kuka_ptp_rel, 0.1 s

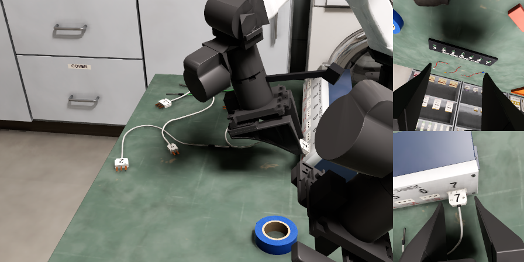R joints 37 40 70 83 76 45, 303 -27 65, -31 6 -95, 16 99 1, 45. L joints -9 -25 130 42 78 -10, 320 310 113, 56 -13 -82, 12 99 -8, 75. Camera 430 690 552, 5 -84 -54, -100 -3 -5

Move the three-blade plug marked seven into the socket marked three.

R: PTP_REL {A1 0.08, A2 0.00, A3 0.65, A4 -0.59, A5 0.00, A6 0.01}
